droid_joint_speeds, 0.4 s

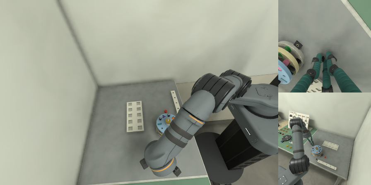R joints 18 -56 53 76 -39 77 28, 565 126 23, -1 -35 -94, 3 94 -35, 16. Torso joints 748. Base. Camera 597 338 711, 3 -67 -74, -100 5 -9

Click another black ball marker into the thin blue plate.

[0.05, -0.01, 0.00, 0.04, 0.09, -0.11, -0.02, 0.93, 0.000, 0.000, 0.000, 0.000]
